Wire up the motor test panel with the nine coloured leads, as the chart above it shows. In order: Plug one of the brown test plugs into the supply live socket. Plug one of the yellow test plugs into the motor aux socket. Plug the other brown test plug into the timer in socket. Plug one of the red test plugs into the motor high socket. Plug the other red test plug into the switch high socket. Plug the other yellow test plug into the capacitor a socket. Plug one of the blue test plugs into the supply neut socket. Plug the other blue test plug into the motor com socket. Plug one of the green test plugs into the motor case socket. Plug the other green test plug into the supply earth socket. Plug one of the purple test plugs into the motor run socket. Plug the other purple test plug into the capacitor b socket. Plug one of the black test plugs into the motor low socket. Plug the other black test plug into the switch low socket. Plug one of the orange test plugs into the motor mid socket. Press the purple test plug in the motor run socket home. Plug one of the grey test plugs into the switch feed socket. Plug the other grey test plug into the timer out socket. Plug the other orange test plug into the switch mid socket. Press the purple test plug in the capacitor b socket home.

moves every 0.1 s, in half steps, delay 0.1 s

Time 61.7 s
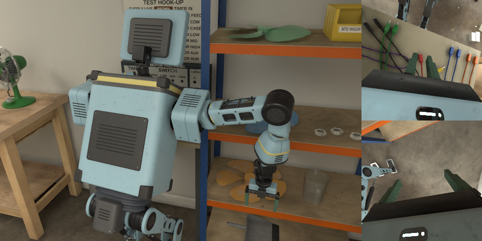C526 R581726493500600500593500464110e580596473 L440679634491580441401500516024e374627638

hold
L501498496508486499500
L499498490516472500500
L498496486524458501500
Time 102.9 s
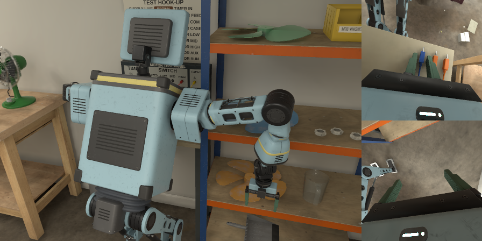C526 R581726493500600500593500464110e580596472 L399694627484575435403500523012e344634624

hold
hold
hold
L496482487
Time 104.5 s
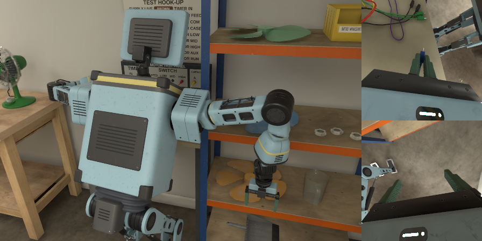C526 R581726493500600500593500464110e580596473 L425673635558575467451499413011e329627611

L556492534500424498500
L551494529502430498500e498490498
L545494524502440500500
L541494524502446500500
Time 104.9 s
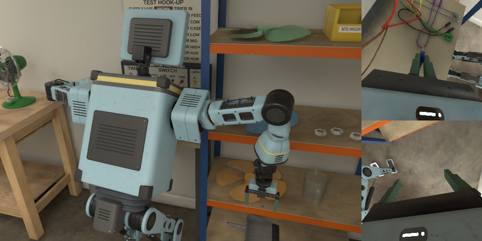C526 R581726493500600500593500464110e580596472 L436671642567575501501500400011e329626611

L539496521500448500500
L539494521500448500500
L539494521500446500500e539516540
L539494523500444500500e548534545
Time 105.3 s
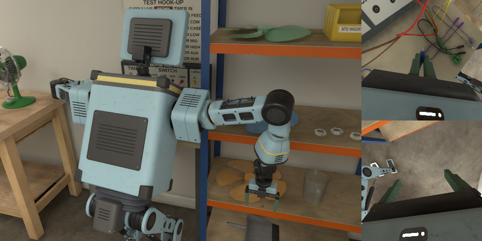C526 R581726493500600500593500464110e580597473 L445670646561575526539500408011e336627617

L545494528500436500500e575548558
L552492533502428498500
L559492538502420498500
L563492543502416500500
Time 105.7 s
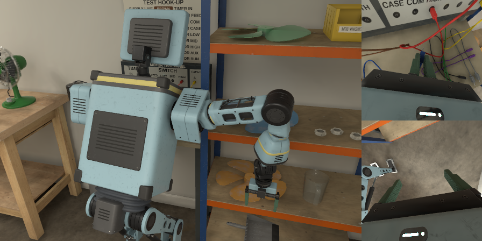C526 R581726493500600500593500464110e580597473 L455669653541574553579500439011e357636631

L557498554500432500500
L545508569500456500500e594502525
L529512567500478500500
L517510551
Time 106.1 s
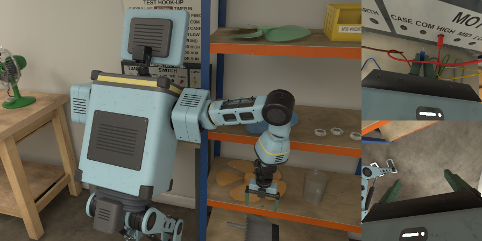C526 R581726493500600500593500464110e580596472 L466670667519574564596499472011e379638638

L508508529
L504502515
hold
hold
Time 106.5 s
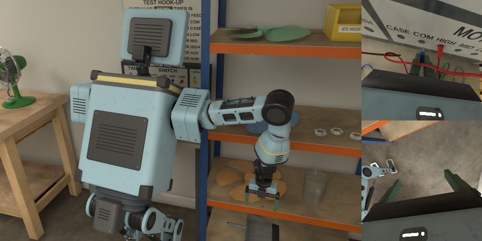C526 R581726493500600500593500464110e580597472 L467670670519574564596499472011e380638638

hold
L498500502
L496498503500500502500
L495496505
L495494505
L496496503
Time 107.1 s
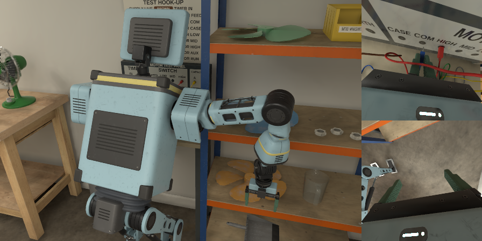C526 R581726493500600500593500464110e580597472 L466670671519574564596500472011e379637638

L496496503
L497496506498500500500
L501498510
L503500510
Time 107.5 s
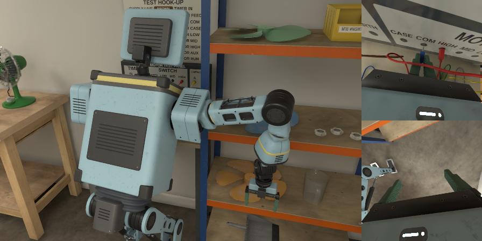C526 R581726493500600500593500464110e580597472 L465669673519575564596500472011e379637638

L505500511
L505500511
L504502513
L504502513
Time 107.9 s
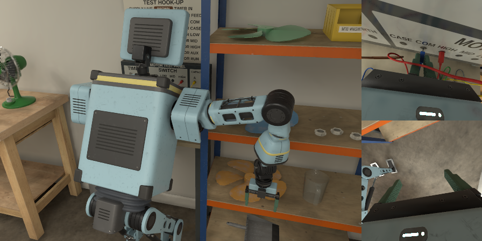C526 R581726493500600500593500464110e580597472 L466669674519575563596500472011e379637638

L504502515
L504502515
L506502517
L505502521
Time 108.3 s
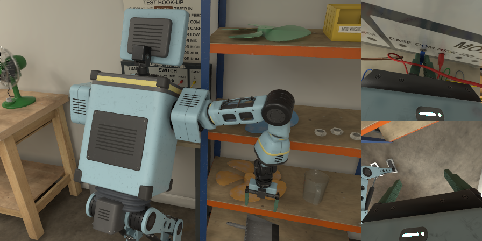C526 R581726493500600500593500464110e580597472 L466669675518575563596500472011e380637639

L507502523
hold
L504502519
hold
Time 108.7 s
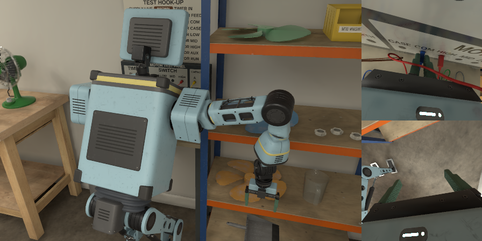C526 R581726493500600500593500464110e580597472 L467669676518576563596500472011e381637639

L501502504500500500500
L501502504502500500500
hold
hold
L501502504500500498500
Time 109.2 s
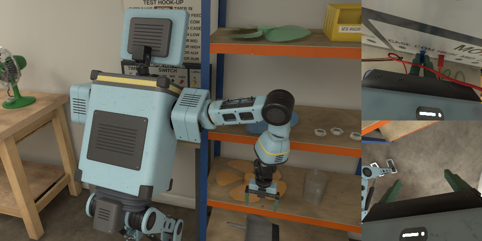C526 R581726493500600500593500464110e580597472 L467669676518576563596501472011e381637639

hold
hold
L502502502502500498500
L500502500
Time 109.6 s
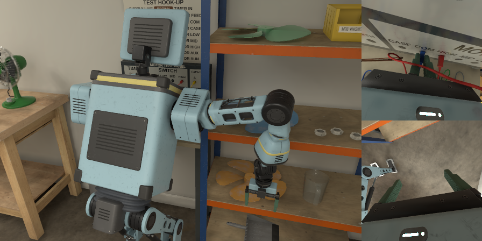C526 R581726493500600500593500464110e580597472 L467669676518575563596500472011e380637639

L500502498
hold
hold
L500500500500500502513
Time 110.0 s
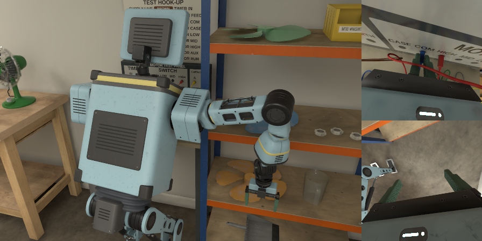C526 R581726493500600500593500464110e580597472 L467669676519574564596500472011e380637638

L498498498
L496482485
L490462466
L483444445
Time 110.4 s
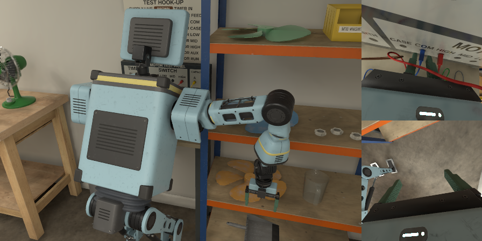C526 R581726493500600500593500464110e580597472 L466665673518575564596500472024e380636639

L479436429500504500500e484470502
L479458416498520500500e466478495
L483492413498540500500e441496488
L491514430500564500500e425508476
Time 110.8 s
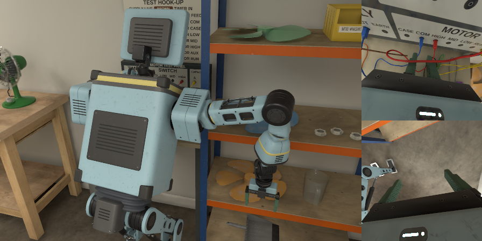C526 R581726493500600500593500464110e580597472 L462657656528575560591500458024e372632638

L499522447500580500500e408510467
L504522456498586500500
L504522456498586500500
L506520458500582498500e445496470
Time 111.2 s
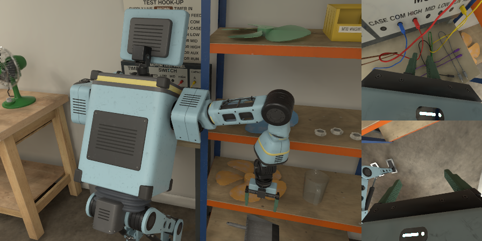C526 R581726493500600500593500464110e580597472 L462662644559575529544500410024e355634631

L505518460500578498500e462488481
L503518464500576498500
L503518464498574500500
L503520462498576500500
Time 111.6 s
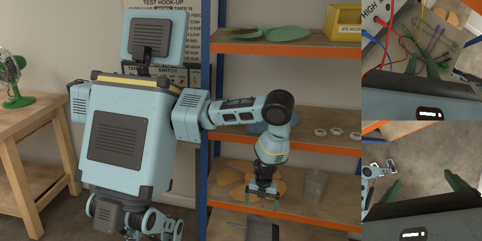C526 R581726493500600500593500464110e580597473 L462666637566575497496500400024e350633628

L504520456500582498500
L501522446500586498500
L497522433500586500500
L492522422500586500500e560518522
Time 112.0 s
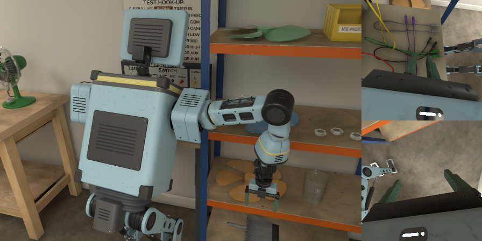C526 R581726493500600500593500464110e580596473 L462670625552575459438500421024e359639632

L492522422500586500500e568514523
L495522431500586500500e580518523
L497522445500586500500e594516523
L505520466500586500500e604502522
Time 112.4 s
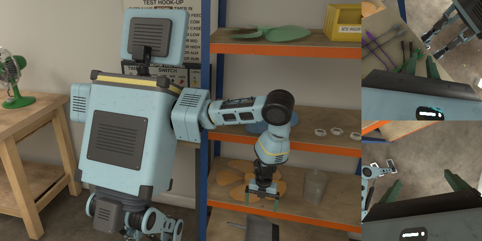C526 R581726493500600500593500464110e580597472 L461675610512574434402500482024e376642637

L513522496500582500500e613492517
L515518510500570500500e602492508
L509512507500550500500
L504508501502530498500
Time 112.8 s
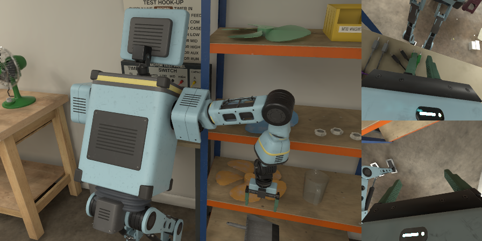C526 R581726493500600500593500464110e580597472 L464678611483574435403500525024e396641639

L500504498502514498500e518492502
L500502500
L502500502500500500500
L500500500
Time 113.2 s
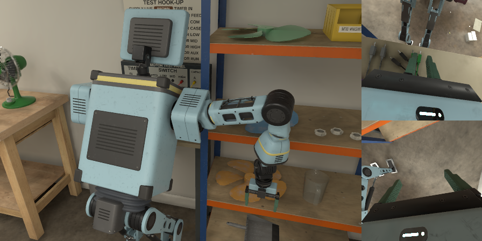C526 R581726493500600500593500464110e580597472 L464679610479575437405501532024e399640639

hold
L500500500
L499508496
L494524485500502502500
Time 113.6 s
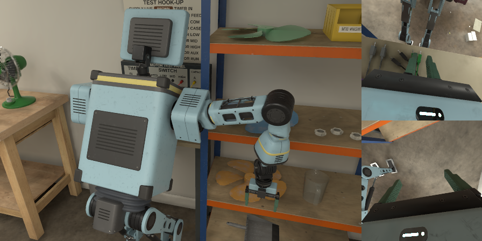C526 R581726493500600500593500464110e580597472 L464680610479575437405501532024e398641639

L487542476e490516497
L486556472
L487554476
L492544483
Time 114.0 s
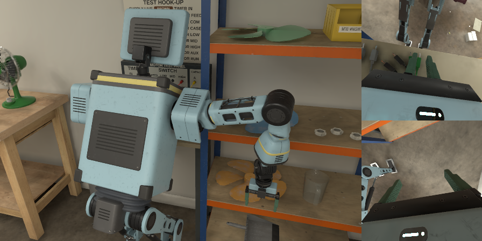C526 R581726493500600500593500464110e580597472 L461690605478574437405500533024e396646638

L499528494
L500512498
hold
hold
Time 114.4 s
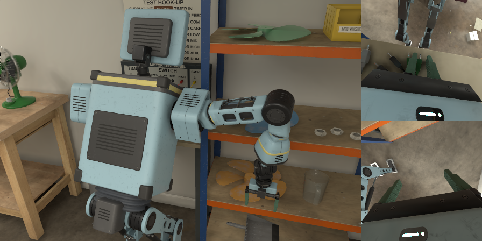C526 R581726493500600500593500464110e580597472 L461694604478574437405500532024e396648637

hold
L500500500500502500476
hold
hold
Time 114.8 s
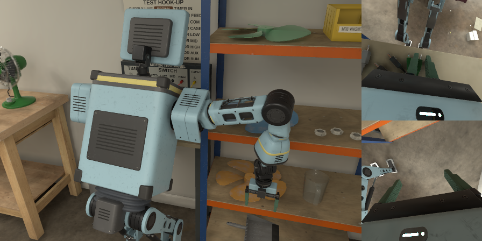C526 R581726493500600500593500464110e580597472 L461694604478574437406500533011e396648637

hold
hold
hold
L494498503
L489498505
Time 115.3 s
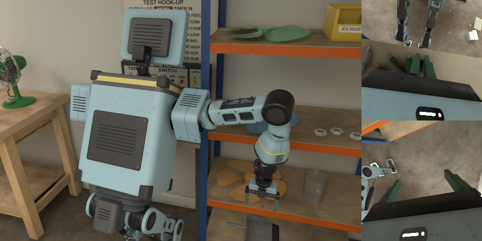C526 R581726493500600500593500464110e580597472 L460694604477574437406500533011e396648637

L489500505
L492502503500500500510
L494502501500500500506
L498500500
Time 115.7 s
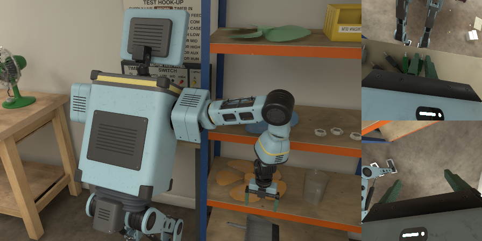C526 R581726493500600500593500464110e580597472 L458694605478574437406500533017e394648637

hold
L502500502
L503500508
L506500517
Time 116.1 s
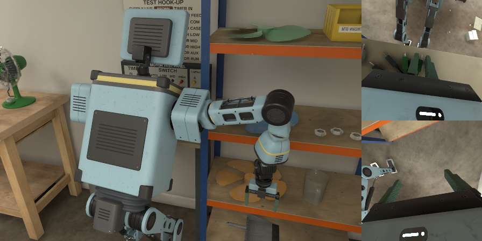C526 R581726493500600500593500464110e580597472 L459694605478574437406500533017e394648637

L507502521
L506502519
L503502510
L501500504
